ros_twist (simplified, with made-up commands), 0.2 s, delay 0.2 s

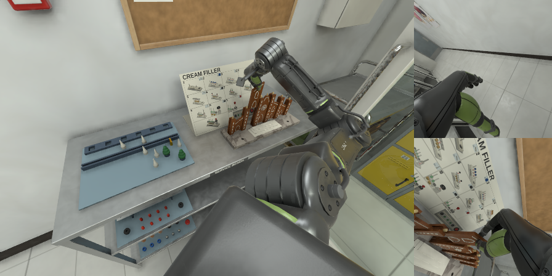R 278 -679 247, -21 -50 -84, 90 -44 4, 0, tips 16 36 124, 17 54 126, 6 45 63, -10 43 56, -22 42 51. L 269 482 256, 1 1 -100, -85 -53 -1, 96, tips 15 12 123, 21 -106 124, 4 -106 125, -13 -107 122, -28 -104 102. Base. Head -52 46. Camera 69 -64 565, 43 -55 -72, -79 -61 0

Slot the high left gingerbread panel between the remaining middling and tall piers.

right_twist: {linear: {x: 0.001, y: 0.000, z: -0.075}, angular: {x: -0.04, y: -0.03, z: -0.04}}
right_gripper: {position: 0.000}
right_thumb: {thumb_x: 0.000, thumb_y: 0.000, thumb_z: 0.000}
right_index: {index_x: 0.000, index_y: 0.000, index_z: 0.000}
right_middle: {middle_x: 0.000, middle_y: 0.000, middle_z: 0.000}
right_ring: {ring_x: 0.000, ring_y: 0.000, ring_z: 0.000}
right_little: {little_x: 0.000, little_y: 0.000, little_z: 0.000}
left_twist: {linear: {x: 0.000, y: 0.000, z: 0.000}, angular: {x: 0.00, y: 0.00, z: 0.00}}
left_gripper: {position: 0.096}
left_thumb: {thumb_x: 0.000, thumb_y: 0.000, thumb_z: 0.000}
left_index: {index_x: 0.000, index_y: 0.000, index_z: 0.000}
left_middle: {middle_x: 0.000, middle_y: 0.000, middle_z: 0.000}
left_ring: {ring_x: 0.000, ring_y: 0.000, ring_z: 0.000}
left_little: {little_x: 0.000, little_y: 0.000, little_z: 0.000}
cmd_vel: {linear: {x: 0.000, y: 0.000}, angular: {z: 0.00}}
head: {pan: 0.00, tilt: 0.00}
